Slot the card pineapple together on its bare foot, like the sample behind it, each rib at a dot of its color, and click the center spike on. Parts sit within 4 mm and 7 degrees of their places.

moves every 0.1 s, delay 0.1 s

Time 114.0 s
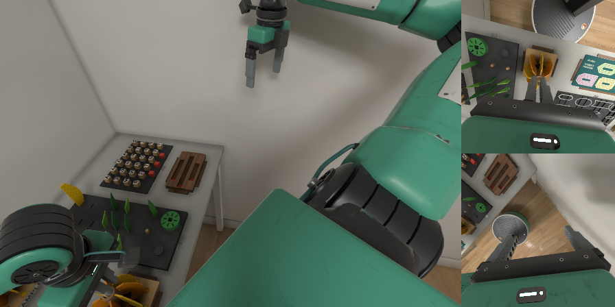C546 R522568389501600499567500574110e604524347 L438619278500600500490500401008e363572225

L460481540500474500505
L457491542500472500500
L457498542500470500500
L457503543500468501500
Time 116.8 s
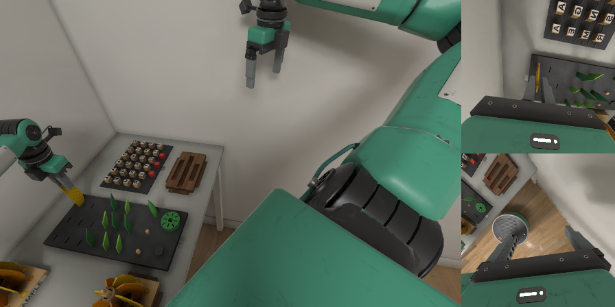C546 R522568388501600499567500574110e605524346 L369638348501600500598499482013e384576255

L500499498500500500487
hold
hold
hold
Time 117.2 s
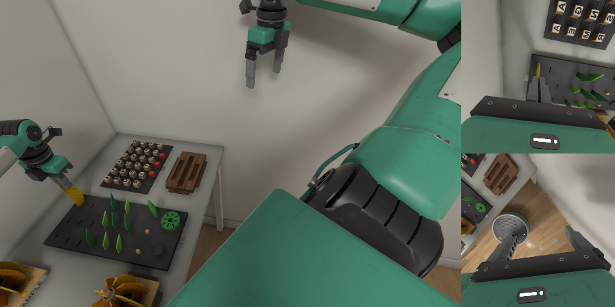C546 R522568389501600499567500574110e605525346 L369638348500600500598500482002e384576255

hold
hold
L501490498
L501479497
L503465493500502500500
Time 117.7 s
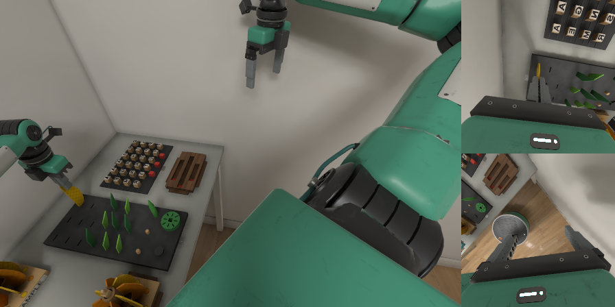C546 R522568388501600499567500574110e605524346 L369637348500600500598500482002e384575255

L506456486500505500500
L512454473500516500500e477480475
L517459460500528499500e471481465
L521467450500537499500e470486458
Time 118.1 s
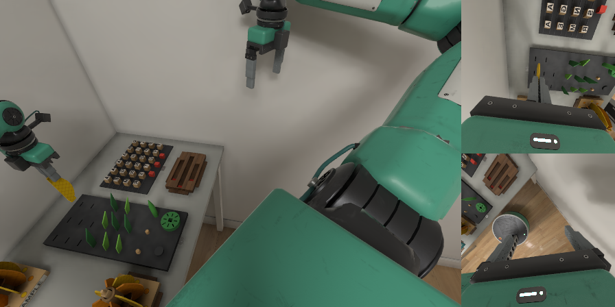C546 R522568388501600499567500574110e605525346 L371622344500600500597500476002e376568248

L524476447499542499500e475493459
L525484447499545499500e479495461
L525488449499546499500
L525493450499547500500
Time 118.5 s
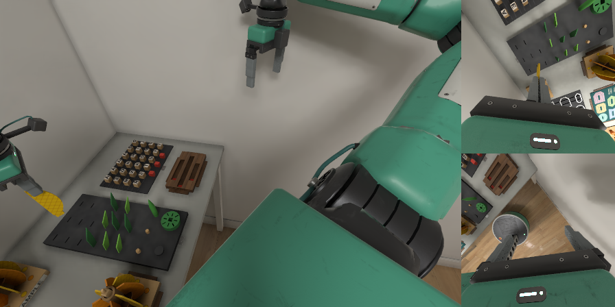C546 R522568389501600499567500574110e605524347 L382608321500600501562501422002e364562229

L524495452499547500500
L524499452499547499500
L524500454499546499500e492500472
L524502455500546499500
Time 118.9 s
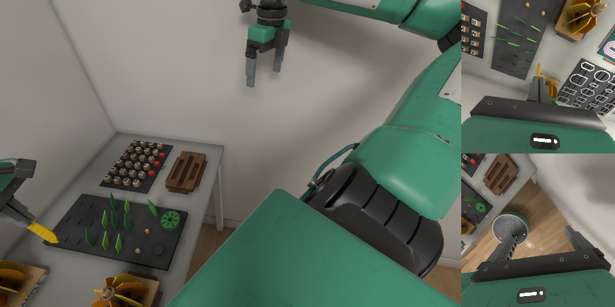C546 R522567389501600499567500574110e604524347 L393606300499600500496500400002e359563214

L525503455500547499500
L527506454500547499500
L528508453500547500500
L530511452499546500500
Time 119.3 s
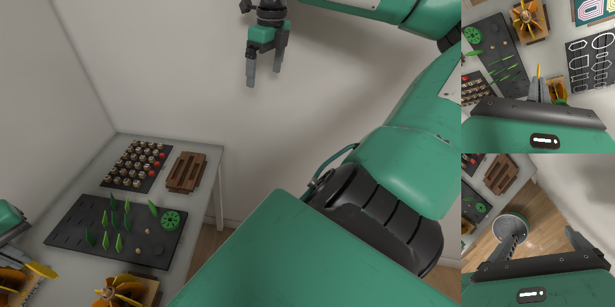C546 R522568389501600499567500574110e604524347 L404607281499600501433500426002e356564202

L533514452499545499500e498506479
L537520455499543499500
L539526460500539499500
L536531478500530499500
